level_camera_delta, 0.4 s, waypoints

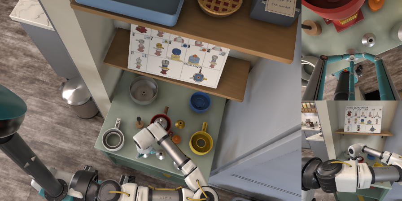R -35 1421 271, 0 100 0, 29 0 -96, 18, tips 0 -15 199, 14 8 199, -13 8 199. Base. Camera 1474, 0 93 38, 100 0 0

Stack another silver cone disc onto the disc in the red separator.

R542345567500500500486t500514495i479490491m521487491 B500500500
